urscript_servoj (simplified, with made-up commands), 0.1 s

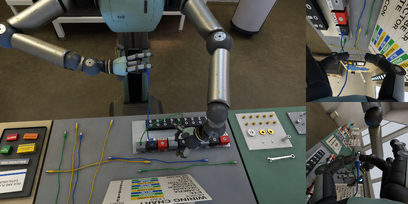R joints 72 58 -94 130 2 15 94, 415 51 476, 5 100 -3, 42 0 91, 6, tips 0 -13 130, 23 78 145, 0 11 130, -23 78 145. L joints 87 20 -111 42 -63 42 -64, 678 163 233, -8 -49 -87, 100 -7 -5, 31, tips 0 25 129, 23 -103 129, 0 -24 131, -23 -103 129. Torso joints 849. Base. Camera 979 -16 1049, -55 10 -83, 10 99 5
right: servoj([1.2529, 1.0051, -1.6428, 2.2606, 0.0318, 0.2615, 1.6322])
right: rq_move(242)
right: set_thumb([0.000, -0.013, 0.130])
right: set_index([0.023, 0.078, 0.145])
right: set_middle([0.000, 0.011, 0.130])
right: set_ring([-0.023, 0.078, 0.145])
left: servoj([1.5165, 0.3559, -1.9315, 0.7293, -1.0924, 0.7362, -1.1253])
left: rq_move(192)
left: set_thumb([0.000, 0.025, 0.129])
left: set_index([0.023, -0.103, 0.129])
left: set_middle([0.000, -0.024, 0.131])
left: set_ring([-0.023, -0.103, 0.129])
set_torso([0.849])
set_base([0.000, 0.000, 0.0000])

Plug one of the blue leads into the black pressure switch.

right: servoj([1.1861, 0.9554, -1.6877, 2.2639, 0.1072, 0.2278, 1.4042])
right: rq_move(255)
right: set_thumb([0.000, 0.004, 0.119])
right: set_middle([0.000, -0.015, 0.107])
left: servoj([1.5975, 0.4130, -1.9051, 0.8238, -1.1640, 0.7277, -1.1127])
left: rq_move(191)
left: set_index([0.023, -0.102, 0.130])
left: set_middle([0.000, -0.023, 0.131])
left: set_ring([-0.023, -0.102, 0.129])
set_base([0.000, 0.000, 0.0001])
